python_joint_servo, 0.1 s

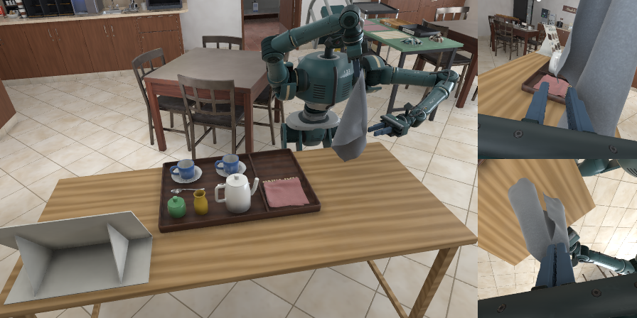R joints 135 20 -94 72 -38 99 -6, 399 -29 453, -7 31 -95, -92 34 18, 2. L joints 93 62 -108 117 19 22 -118, 441 62 221, 24 -97 -7, -97 -24 1, 25. Torso joints 353. Base. Camera 1495 -584 863, -83 8 -56, 12 99 -4
right.servo_j([2.365, 0.353, -1.634, 1.259, -0.668, 1.734, -0.104])
right.gripper.move(0.002)
left.servo_j([1.631, 1.079, -1.888, 2.050, 0.338, 0.390, -2.058])
left.gripper.move(0.025)
torso.move(0.353)
base.move(0.000, 0.000, 0.000)

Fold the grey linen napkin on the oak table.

right.gripper.move(0.003)
left.servo_j([1.606, 1.044, -1.860, 2.042, 0.351, 0.360, -2.071])
